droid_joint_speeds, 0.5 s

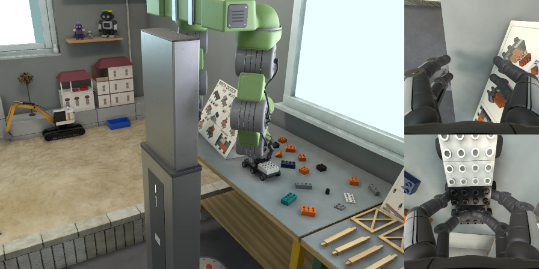R joints -44 -23 48 76 135 126 0, 330 45 44, 1 0 -100, -100 1 -1, 58, tips 18 -38 146, 18 36 146, -18 6 140, -18 -6 140. L joints 64 -29 69 61 136 125 -107, 238 523 78, 0 0 -100, 100 2 0, 72, tips 18 44 147, 18 -44 146, -18 -43 147, -18 43 147. Torso joints 776. Base. Camera -620 -1074 798, 47 79 -40, 86 -50 2

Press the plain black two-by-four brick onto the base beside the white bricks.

[0.00, -0.03, 0.09, 0.01, -0.07, 0.12, -0.08, 0.42, 0.000, -0.030, 0.001, 0.000, 0.032, 0.002, 0.000, 0.040, 0.009, 0.000, -0.038, 0.009, 0.00, 0.00, 0.00, 0.00, 0.00, 0.00, 0.00, 0.43, 0.000, 0.000, 0.000, 0.000, 0.000, 0.000, 0.000, 0.000, 0.000, 0.000, 0.000, 0.000, 0.001, -0.001, 0.000, 0.000]
